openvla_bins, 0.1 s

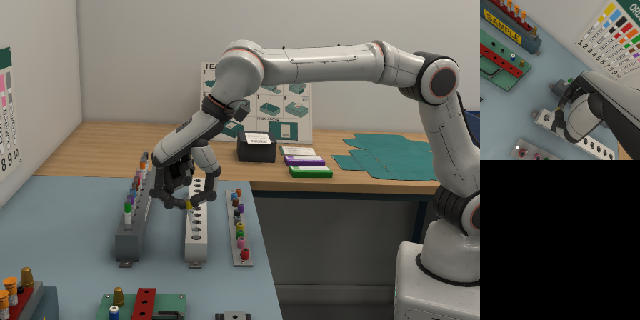R -102 94 937, 10 93 34, -99 12 -4, 0, tips 25 51 154, 26 80 157, 9 64 89, -14 61 80, -31 59 73. Camera 514, 6 -94 -33

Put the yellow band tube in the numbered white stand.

129 129 128 127 126 132 1 128 128 128 128 128 128 128 128 128 128 128 128 128 128 128
